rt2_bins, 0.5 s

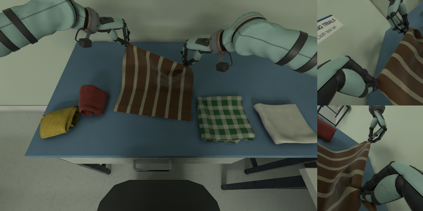R 554 -95 945, 14 19 -97, 58 78 24, 0, tips 12 30 105, 18 41 105, 5 42 105. L 615 114 974, 16 -24 -96, -54 79 -29, 0, tips 11 -39 103, 17 -36 103, 3 -42 107. Base. Head 0 48. Camera 168 0 1296, 51 0 -86, 0 -100 0

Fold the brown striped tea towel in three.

0 131 128 125 128 129 126 255 128 128 128 128 128 128 128 128 128 131 128 125 128 128 130 255 128 128 128 128 128 128 128 128 128 128 128 128 128 128
